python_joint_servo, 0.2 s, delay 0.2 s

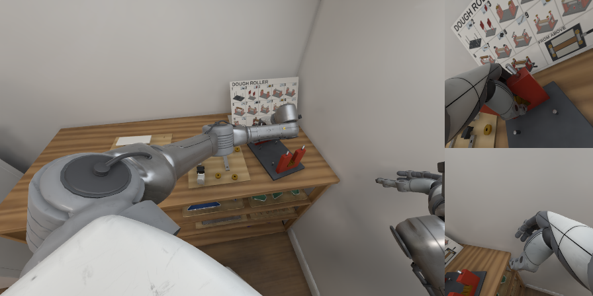R joints 27 35 -30 140 6 -101 111, 588 -187 307, 50 50 -70, 70 -71 -1, 50, tips 13 18 134, 25 84 135, 6 84 136, -11 84 132. L joints 58 21 -55 51 23 -87 99, 810 249 77, -1 0 -100, -50 -86 1, 24, tips 15 -30 134, 25 -70 135, 7 -71 135, -11 -67 131. Torso joints 851. Base. Head 36 47. Camera 122 46 689, 55 40 -73, 59 -81 0
right.servo_j([0.467, 0.617, -0.525, 2.451, 0.105, -1.767, 1.935])
right.gripper.move(0.050)
right.move_thumb(0.013, 0.018, 0.134)
right.move_index(0.025, 0.084, 0.135)
right.move_middle(0.006, 0.084, 0.136)
right.move_ring(-0.011, 0.084, 0.132)
left.servo_j([1.017, 0.367, -0.953, 0.893, 0.399, -1.518, 1.726])
left.gripper.move(0.024)
left.move_thumb(0.015, -0.030, 0.134)
left.move_index(0.025, -0.070, 0.135)
left.move_middle(0.007, -0.071, 0.135)
left.move_ring(-0.011, -0.067, 0.131)
torso.move(0.851)
base.move(0.000, 0.000, 0.000)
head.move(0.630, 0.819)

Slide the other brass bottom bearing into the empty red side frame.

right.move_index(0.025, 0.083, 0.136)
left.servo_j([1.016, 0.366, -0.953, 0.890, 0.399, -1.516, 1.726])
left.gripper.move(0.029)
left.move_thumb(0.015, -0.027, 0.134)
left.move_index(0.025, -0.073, 0.135)
left.move_middle(0.008, -0.074, 0.136)
left.move_ring(-0.011, -0.071, 0.131)
head.move(0.628, 0.819)
